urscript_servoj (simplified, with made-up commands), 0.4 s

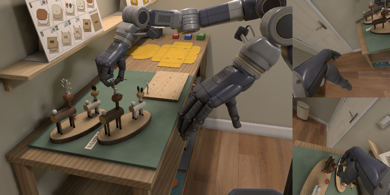R joints 7 78 -68 59 68 -61 -1, 632 69 184, 5 6 -100, 67 74 8, 0, tips 18 36 106, 19 54 108, 7 44 67, -10 41 60, -22 41 54. L joints 85 58 -47 123 60 -106 19, 374 381 233, 0 0 -100, -99 -17 0, 96, tips 15 12 123, 21 -106 124, 4 -106 125, -13 -107 122, -28 -104 102. Torso joints 560. Base. Camera 475 897 565, 5 -89 -45, -100 -4 -3
right: servoj([0.1240, 1.3680, -1.1826, 1.0265, 1.1955, -1.0568, -0.0134])
right: rq_move(255)
right: set_thumb([0.018, 0.036, 0.106])
right: set_index([0.019, 0.054, 0.108])
right: set_middle([0.007, 0.044, 0.067])
right: set_ring([-0.010, 0.041, 0.060])
right: set_little([-0.022, 0.041, 0.054])
left: servoj([1.4852, 1.0042, -0.8268, 2.1504, 1.0488, -1.8555, 0.3289])
left: rq_move(0)
left: set_thumb([0.015, 0.012, 0.123])
left: set_index([0.021, -0.106, 0.124])
left: set_middle([0.004, -0.106, 0.125])
left: set_ring([-0.013, -0.107, 0.122])
left: set_little([-0.028, -0.104, 0.102])
set_torso([0.560])
set_base([0.000, 0.000, 0.0000])

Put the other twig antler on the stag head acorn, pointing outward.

right: rq_move(242)
right: set_thumb([0.019, 0.033, 0.106])
right: set_index([0.018, 0.061, 0.108])
right: set_middle([0.007, 0.044, 0.071])
right: set_ring([-0.010, 0.041, 0.062])
right: set_little([-0.022, 0.041, 0.056])
set_base([0.000, 0.000, -0.0001])
